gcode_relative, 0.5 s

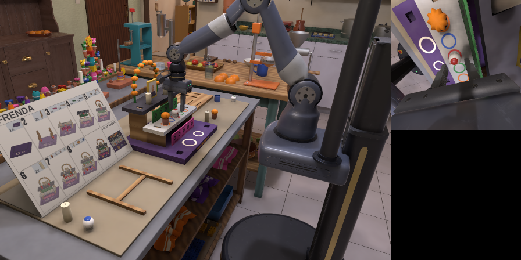R 533 87 149, 0 0 -100, 100 -6 0, 43. Base. Camera 14 1088 595, 36 -83 -44, -91 -41 4

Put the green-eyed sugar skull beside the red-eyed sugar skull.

G91 G1 X-11.1 Y-84.4 Z17.3 A0.1 B-0.1 C-19.0 S42.7
